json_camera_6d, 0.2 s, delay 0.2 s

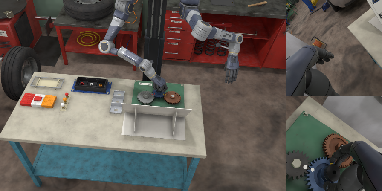R 116 -47 1879, -4 69 72, 97 19 -13, 41, tips 15 19 124, 24 75 126, 7 74 125, -10 40 66, -22 39 59. L 544 -133 1697, -4 68 73, 11 -72 68, 96, tips 15 12 123, 21 -106 124, 4 -106 125, -13 -107 122, -28 -104 102. Base. Camera 1416, 4 -68 -73
{"right": {"position": [0.116, -0.047, 1.879], "rotation": [0.225, -0.700, 0.678, 0.973, 0.191, -0.126], "gripper": 0.041, "thumb": [0.015, 0.019, 0.124], "index": [0.024, 0.075, 0.126], "middle": [0.007, 0.074, 0.125], "ring": [-0.010, 0.040, 0.066], "little": [-0.022, 0.039, 0.059]}, "left": {"position": [0.544, -0.133, 1.697], "rotation": [-0.994, -0.103, 0.046, 0.106, -0.724, 0.681], "gripper": 0.096, "thumb": [0.015, 0.012, 0.123], "index": [0.021, -0.106, 0.124], "middle": [0.004, -0.106, 0.125], "ring": [-0.013, -0.107, 0.122], "little": [-0.028, -0.104, 0.102]}, "base": [0.000, 0.000, 0.000]}

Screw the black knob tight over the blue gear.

{"right": {"position": [0.114, -0.046, 1.879], "rotation": [-0.501, -0.646, 0.577, 0.864, -0.338, 0.372], "gripper": 0.041, "thumb": [0.016, 0.019, 0.124], "index": [0.024, 0.075, 0.126], "middle": [0.007, 0.074, 0.125], "ring": [-0.010, 0.040, 0.066], "little": [-0.021, 0.039, 0.059]}, "left": {"position": [0.544, -0.133, 1.697], "rotation": [-0.994, -0.103, 0.046, 0.106, -0.724, 0.682], "gripper": 0.096, "thumb": [0.015, 0.012, 0.123], "index": [0.021, -0.106, 0.124], "middle": [0.004, -0.106, 0.125], "ring": [-0.013, -0.107, 0.122], "little": [-0.028, -0.104, 0.102]}, "base": [0.000, 0.000, 0.000]}
